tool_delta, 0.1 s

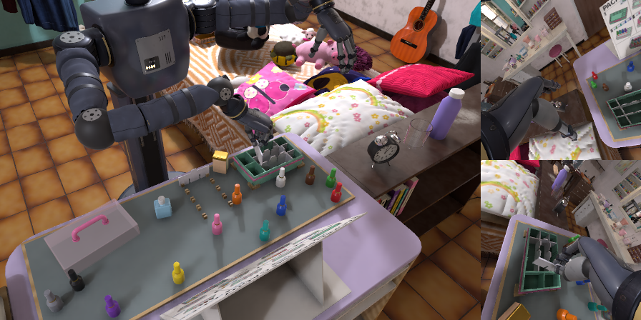R 68 696 825, 4 100 0, 99 -4 12, 0, tips 15 40 125, 24 53 126, 7 55 125, -10 42 56, -22 41 51. L 263 492 948, 0 100 0, -67 0 74, 96, tips 15 12 123, 21 -106 124, 4 -106 125, -13 -107 122, -28 -104 102. Base. Camera 831, 2 68 73, 100 -3 0

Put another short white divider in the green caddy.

R513525503498501482500t502510497i498494498m499497498r500500500l500500500 L500500500 B500500500
